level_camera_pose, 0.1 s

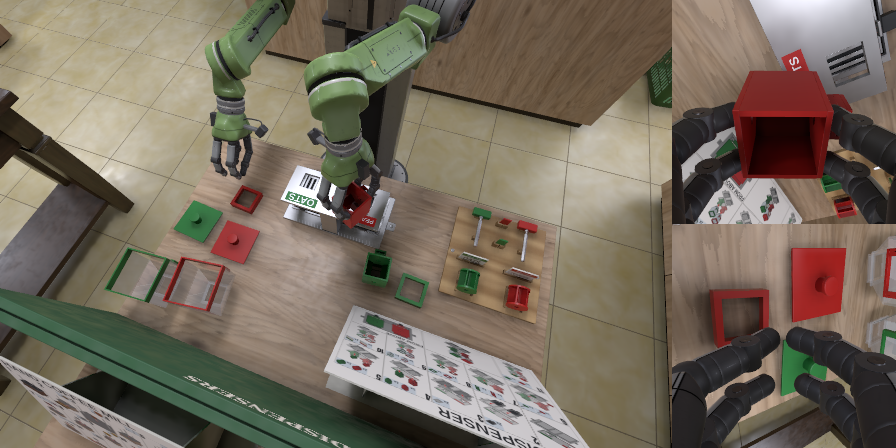R -281 661 443, -17 85 -50, -29 -53 -80, 3, tips 18 -10 147, 18 10 147, -18 15 147, -18 -15 147. L 13 562 304, 9 99 -13, 72 2 69, 51, tips 18 32 146, 18 -35 146, -18 -34 146, -18 33 146. Base. Camera 1575, -3 91 40, 100 4 0
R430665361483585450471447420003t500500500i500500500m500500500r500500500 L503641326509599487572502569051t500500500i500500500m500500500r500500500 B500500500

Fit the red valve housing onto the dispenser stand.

R430665361482585450471447420004m500501500r500499499 L509641335514599490555501583036t500465486i500549477m500548477r500452477
